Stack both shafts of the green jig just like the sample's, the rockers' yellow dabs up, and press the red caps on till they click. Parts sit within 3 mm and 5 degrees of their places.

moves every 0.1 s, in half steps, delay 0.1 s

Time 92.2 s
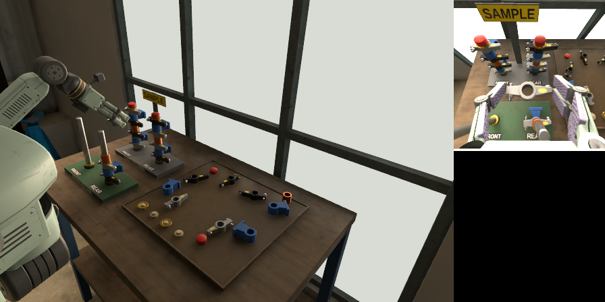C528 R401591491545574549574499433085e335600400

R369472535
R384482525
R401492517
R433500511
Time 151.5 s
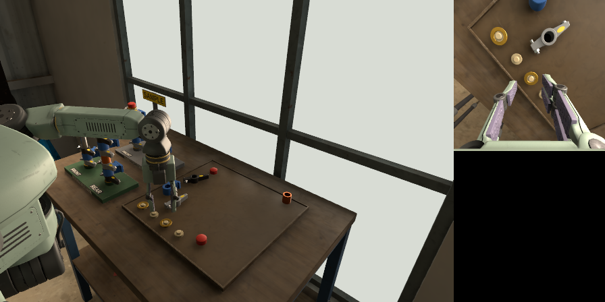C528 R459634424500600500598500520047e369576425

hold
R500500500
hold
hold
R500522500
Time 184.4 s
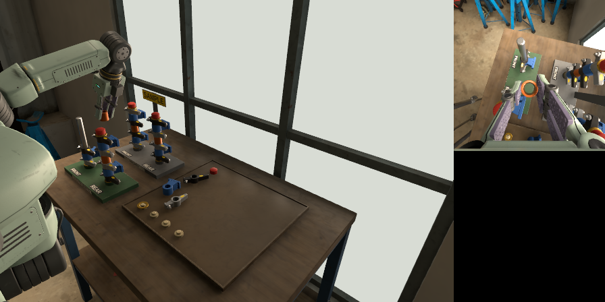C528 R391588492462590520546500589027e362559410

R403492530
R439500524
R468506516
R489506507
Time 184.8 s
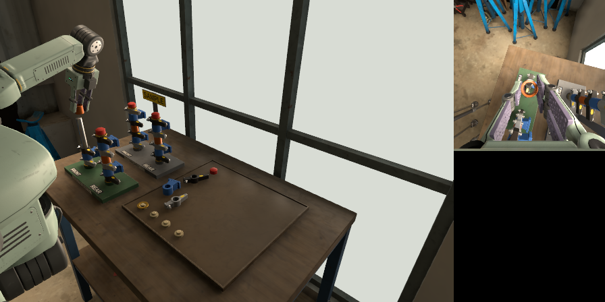C528 R373586498461590520545500589027e360561409

hold
hold
hold
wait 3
R502498500
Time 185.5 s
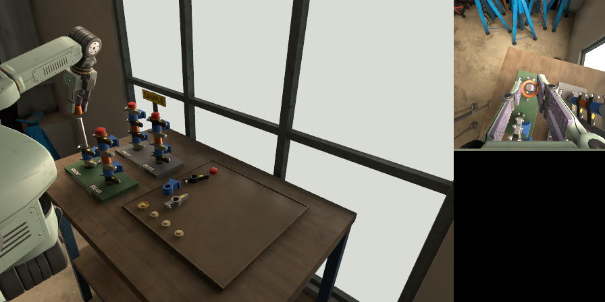C528 R372587499461590520545500589027e359561409

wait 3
R498508500
R496516501
R496522501e488516502
R500524500
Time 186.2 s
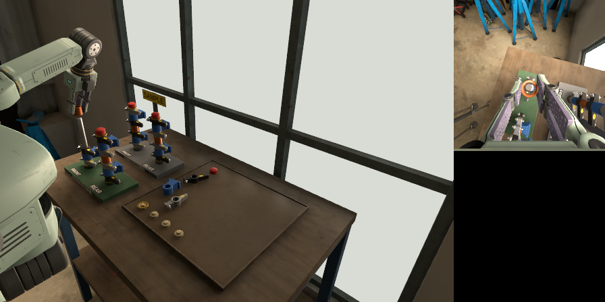C528 R372589499461590520545500589027e358563409

R502530500
R500536500
R500548500
R500560500
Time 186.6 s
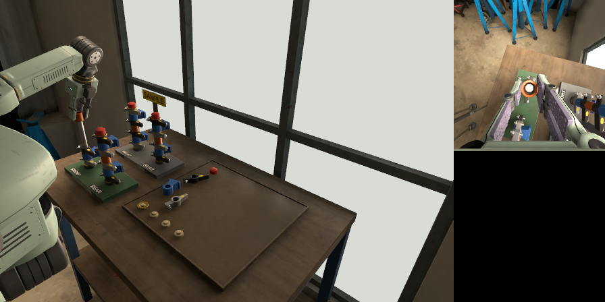C528 R372596499461590520545500589027e355566409

R500570500
R502574500
R502572500
R502564500
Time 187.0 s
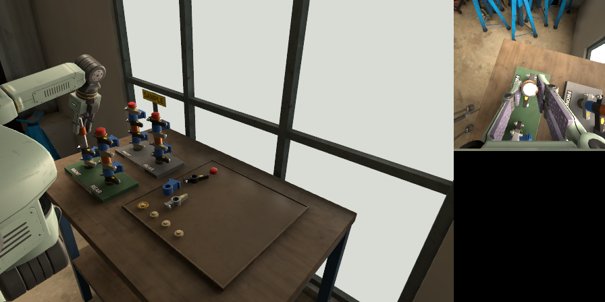C528 R372611499461590520545500589027e351572409

R500546500
R500530500
R502514500
R502504500500500500515
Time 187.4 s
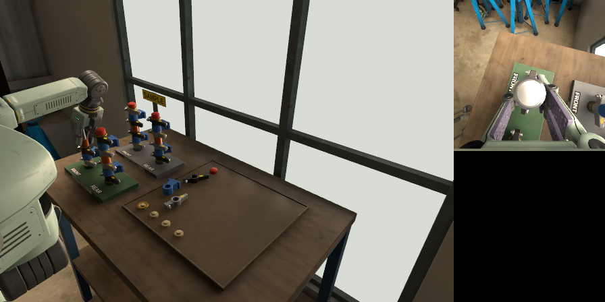C528 R372620499461590520545500589027e349575409

R502500500500500500514
hold
hold
hold
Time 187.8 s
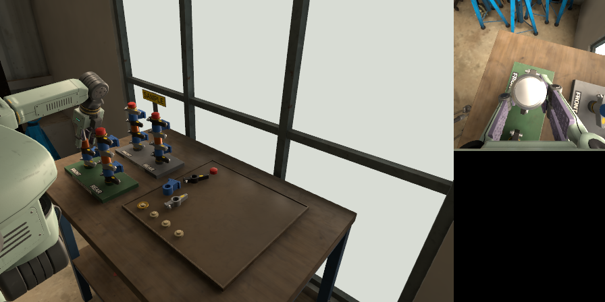C528 R372620499461590520545500589041e349575409

hold
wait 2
R500492500
R500482500
R508462499
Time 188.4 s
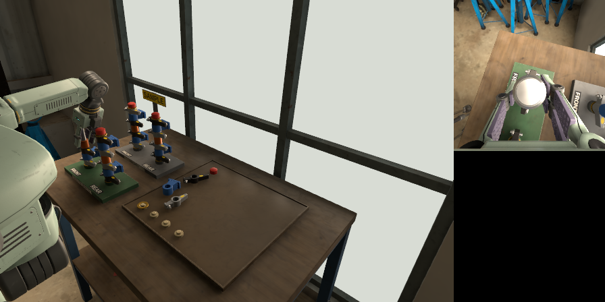C528 R372619499461590520545500589041e350575409

R518442498
R537424491498498498500
R561412486498494496500
R588418481497484494500
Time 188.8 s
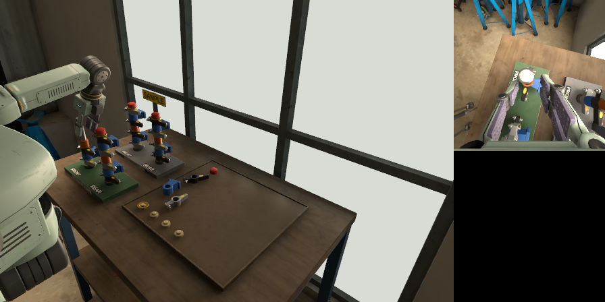C528 R380603497462591519544500590041e356567411

R608430478497476492506
R620456475497472490500
R626478474497470490500
R632498473497470492500
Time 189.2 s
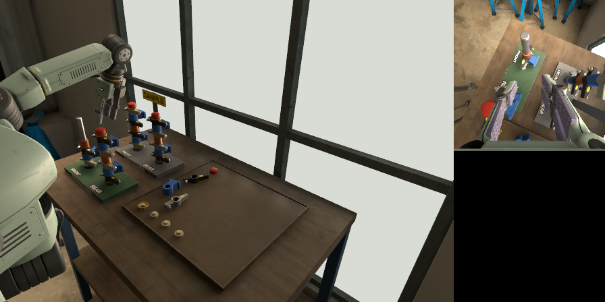C528 R405593491465593510525499597047e372561418

R632514473497470494497
R626530476500470498500e577496533
R624540478500470500500e580500528
R624550478500470500500e585510532
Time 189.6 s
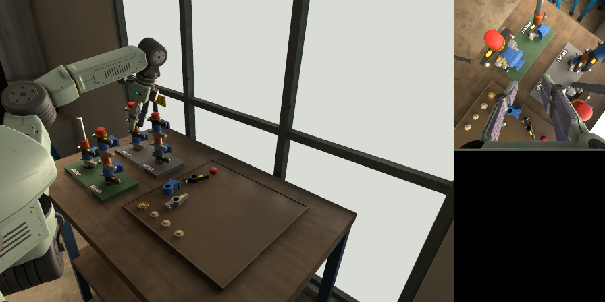C528 R429597486466594502506500600044e384561424

R620558479498470502500e589520531
R615564481499470506500e595524530
R615572483499470508500e604530527
R609580488499472510500e608542523
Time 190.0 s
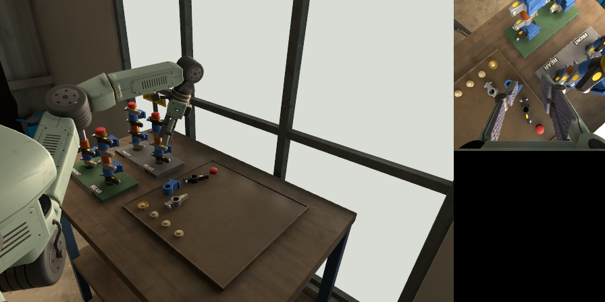C528 R458612481462592492480501598044e410566432

R596584494499476508500e603548517
R577582502499482506500
R550572512500490502500
R524552513
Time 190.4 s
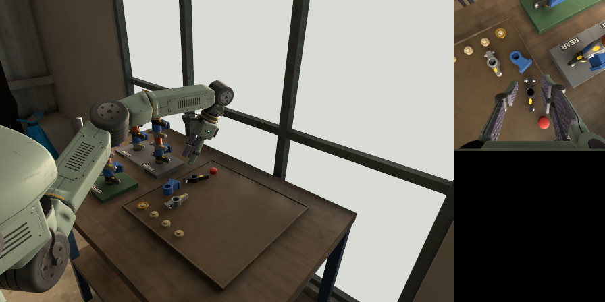C528 R475629481458590485467500594044e429577434

R507532511
R501514508
hold
R498500502500500500500
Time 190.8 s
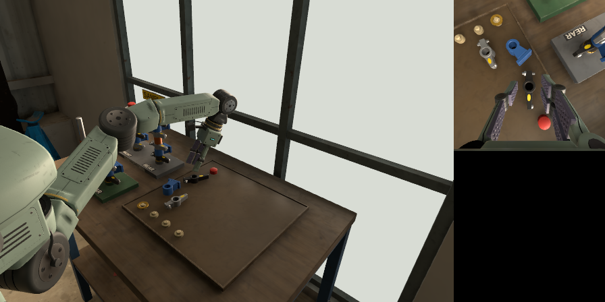C528 R476633483459590485467500594044e430580435

R498498500
hold
hold
R500522500
R500544500
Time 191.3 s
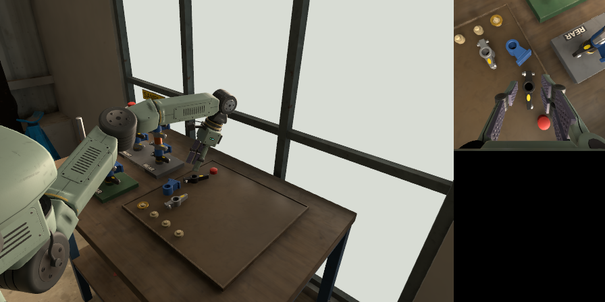C528 R475633483459590485466500594044e430580435

R500552500
R500544500
R498534500
R498522500
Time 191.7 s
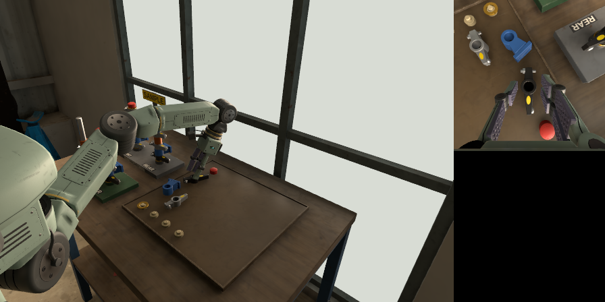C528 R475643483459590485466500594044e429584437

R500510500
hold
hold
R500500500500500500476
hold
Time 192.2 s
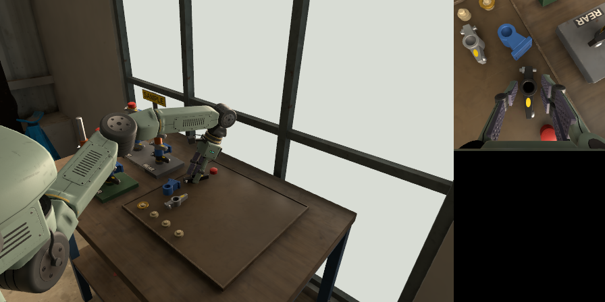C528 R475645483459590485466500594044e429585437

hold
hold
hold
hold
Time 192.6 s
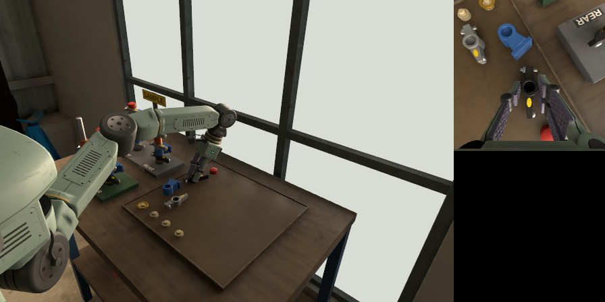C528 R475645483459590485466500594030e429585437

hold
hold
hold
hold
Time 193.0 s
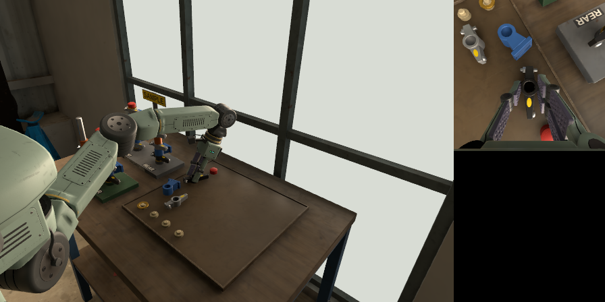C528 R475645483459590485466500594030e429585437

R500492500
R500480500
R498456498
R496432497500502500500
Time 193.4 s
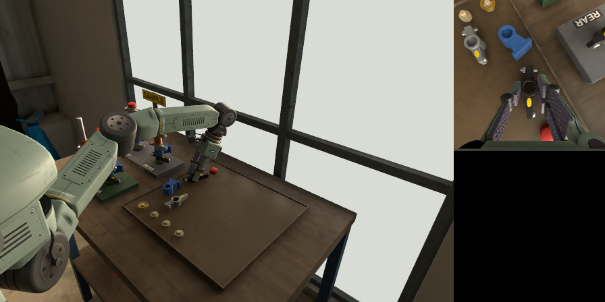C528 R475643483459590485466500594030e429583436

R483402496502506498500
R469384492503512494500
R448376488502524488500
R432380488502536484500
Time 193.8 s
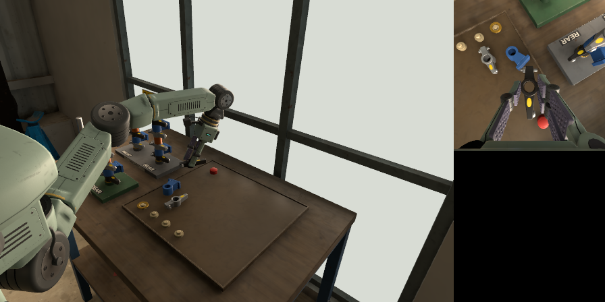C528 R472625482460591488471499596030e425574434

R414392491502542484500
R402402490500544484500e379458467
R390416492498544488500e382486475
R379426497497546494500e387494470
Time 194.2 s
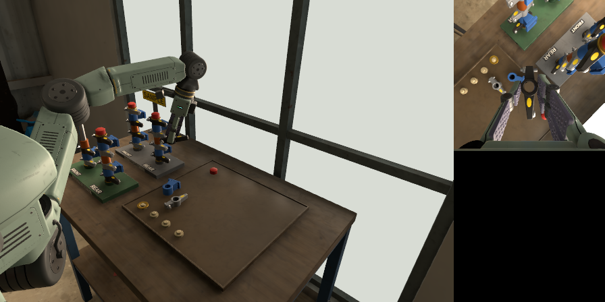C528 R452599479472596502504499600030e394559425

R375438502498544500500e403494464
R372444506501544506500e412494461
R365452515503544510500
R365462519504544514500
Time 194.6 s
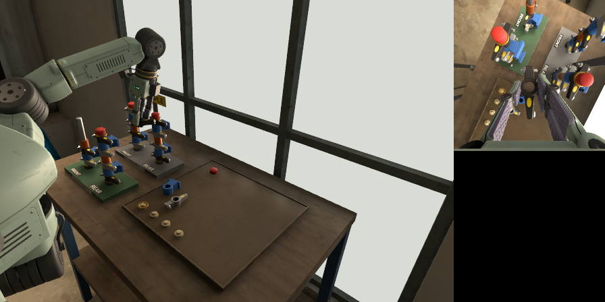C528 R425586480473596512537499593030e374558417

R364472527508544517500
R365480535510540517500e423528465
R365492545508530513500e433542478
R376508552505516507500e452536484
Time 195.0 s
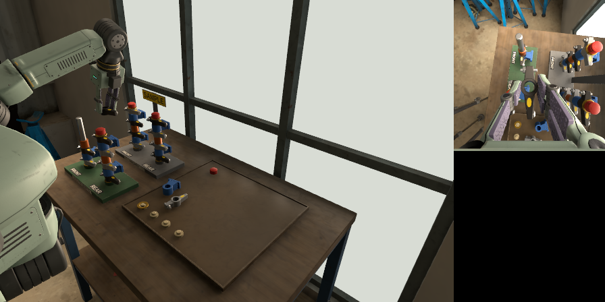C528 R396581487469591526563499578030e358562409

R390522552503508506500
R417528543
R443526529
R470516516
